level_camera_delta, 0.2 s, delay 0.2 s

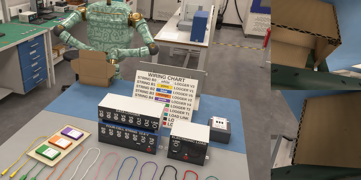R -361 854 1809, -27 70 -67, 96 21 -17, 19. L -145 849 1762, -11 81 -57, 98 0 -19, 9. Base. Camera 893, 2 46 89, 100 -5 0

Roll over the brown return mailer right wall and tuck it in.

R498513499500500502505 L500500499500500500491 B500500500
